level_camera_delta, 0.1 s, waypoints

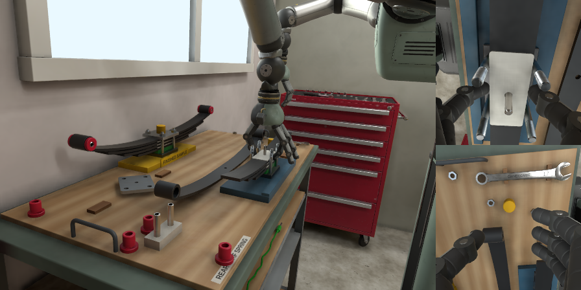R 241 152 1285, 1 100 1, 91 -1 -41, 54, tips 0 -37 145, 23 35 147, 0 35 146, -23 35 146. L 146 253 880, 1 100 2, -91 0 42, 44, tips 0 32 145, 23 -83 143, 0 -29 146, -23 -86 142. Base. Camera 343, 1 26 97, 100 -5 0

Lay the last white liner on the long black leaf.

R500500500500500499501t500500500i500501500m500501500r500501500 L500500500499500500511t500505500i500490494m500494500r500493494 B500500500
